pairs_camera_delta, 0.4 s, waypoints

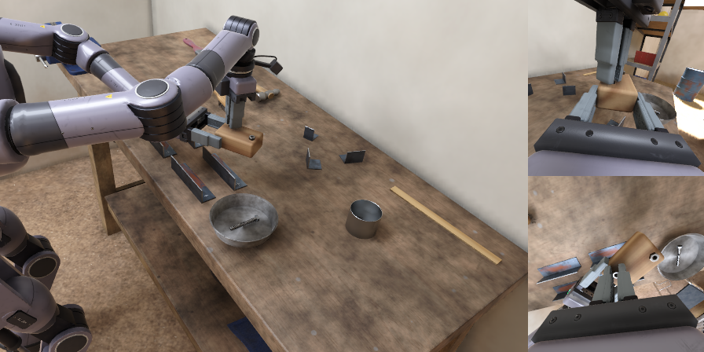R -71 -130 1043, -11 78 61, 48 58 -65, 12. L -95 -98 1058, 90 33 -27, -42 54 -73, 61. Camera 715, 9 -78 -62

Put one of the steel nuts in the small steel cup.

R: position x=+28 y=-20 z=-32 grip=-12 | L: position x=+0 y=+0 z=+0 rotation rx=-0.2 ry=+0.2 rz=+0.0 grip=-10
